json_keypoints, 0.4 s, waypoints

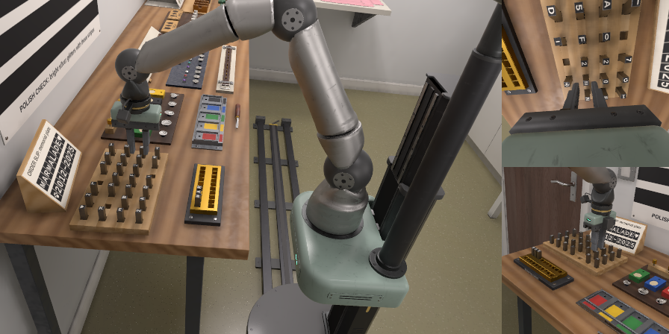R 557 -77 72, 0 0 -100, 100 0 0, 23. Base. Camera 351 772 687, -8 -79 -60, -99 1 11
{"arm": {"points": [557.9, -76.8, 191.5, 536.0, -76.7, 71.6, 578.8, -76.7, 71.4]}, "base": [0.0, 0.0, 0.000]}

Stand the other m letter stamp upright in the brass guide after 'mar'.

{"arm": {"points": [559.3, -77.1, 164.4, 537.7, -77.1, 44.4, 580.6, -77.1, 44.4]}, "base": [0.0, -0.2, 0.000]}
